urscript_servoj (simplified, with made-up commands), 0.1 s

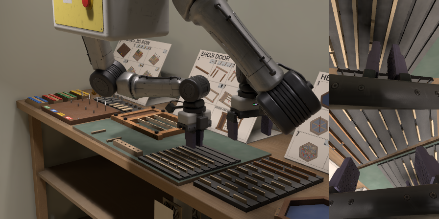R joints 14 47 -51 128 39 -95 -15, 304 -221 153, 0 0 -100, -96 26 0, 94. L joints 18 15 -69 103 22 -96 -20, 288 -4 65, 0 0 -100, 100 0 0, 17. Torso joints 624. Base. Camera -652 -1125 581, 57 78 -27, 80 -59 -1
right: servoj([0.2377, 0.8255, -0.8832, 2.2280, 0.6888, -1.6553, -0.2551])
right: rq_move(0)
left: servoj([0.3195, 0.2535, -1.2041, 1.7972, 0.3890, -1.6713, -0.3480])
left: rq_move(210)
set_torso([0.624])
set_base([0.000, 0.000, 0.0000])

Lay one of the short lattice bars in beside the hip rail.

right: servoj([0.2373, 0.8259, -0.8827, 2.2282, 0.6895, -1.6541, -0.2555])
left: servoj([0.3187, 0.2417, -1.2080, 1.7874, 0.3841, -1.6679, -0.3448])
set_base([0.000, 0.000, -0.0002])
